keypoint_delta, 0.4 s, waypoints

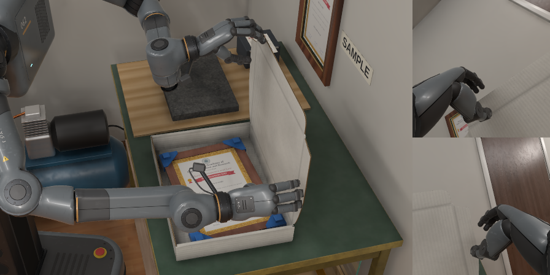R 170 989 942, 67 41 62, 73 -50 -47, 48, tips 17 14 124, 26 79 124, 6 79 124, -15 79 121. L 115 847 1273, 86 48 19, -46 88 -11, 48, tips 17 -15 124, 26 -79 124, 6 -79 124, -15 -79 121. Camera 2077, 0 67 75, 100 0 0

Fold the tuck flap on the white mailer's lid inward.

R507507502527468500510475488t500501500i500500500r500500500 L500500500t500501500i500500500m500500500r500500500
